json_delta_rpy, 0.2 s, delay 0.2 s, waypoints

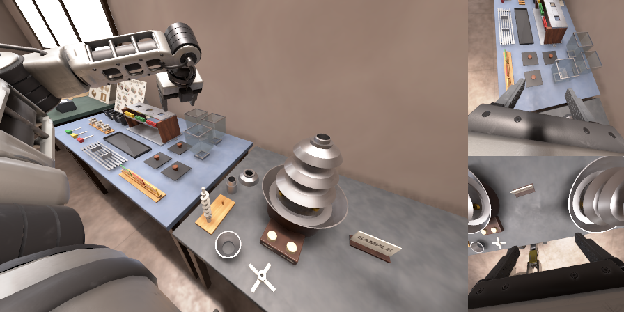R 387 -309 362, 0 0 -100, 0 -100 0, 110. L 453 464 394, 27 58 -77, 91 -41 1, 80. Base. Head 31 38. Camera 114 45 574, 67 41 -61, 52 -85 0

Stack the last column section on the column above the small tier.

{"right": {"position": {"x": 0.0, "y": 0.2, "z": 0.1}}, "left": {"position": {"x": 11.9, "y": -30.8, "z": -54.9}, "rotation": {"roll": -2.6, "pitch": 1.3, "yaw": 5.4}}, "base": {"forward": 0.1, "left": 0.0, "turn_left": 0.0}}
